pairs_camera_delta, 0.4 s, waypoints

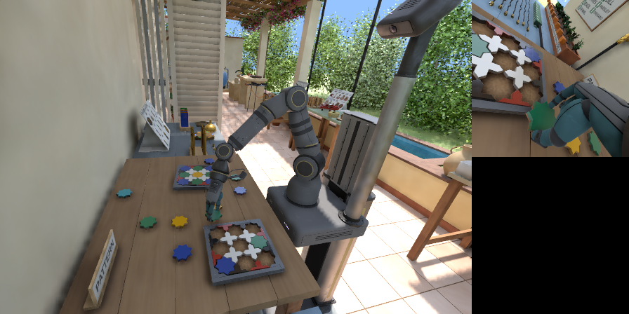R -78 198 746, -8 90 44, -38 38 -84, 28, tips 12 11 104, 13 66 105, 5 38 53. Base. Camera 561, 7 -90 -43

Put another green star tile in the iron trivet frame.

position x=+78 y=+31 z=-27 rotation rx=+0.7 ry=-11.9 rz=-6.3 grip=-15 thumb thumb_x=+0 thumb_y=+9 thumb_z=-1 index index_x=+1 index_y=-9 index_z=-1 middle middle_x=+0 middle_y=+0 middle_z=+0
